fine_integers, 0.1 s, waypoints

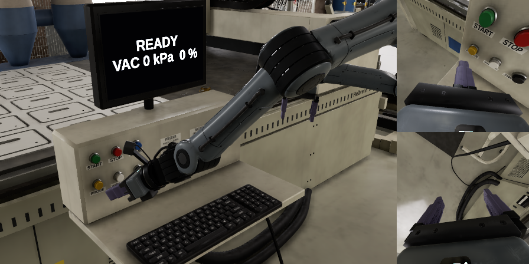R 534 9 134, -1 12 -99, 67 74 8, 94. L 459 769 113, 71 48 -52, 56 -83 0, 0. Base. Camera -365 1089 619, 76 -54 -37, -58 -81 -1
53423,908,13396,-11107,-28831,-1633,9400,45871,76918,11278,-24060,-7414,-13480,0,0,0,0

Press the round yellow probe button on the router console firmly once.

53412,925,13430,-11105,-28825,-1637,9400,47076,77358,11047,-24146,-7294,-13527,26,38,-51,-5
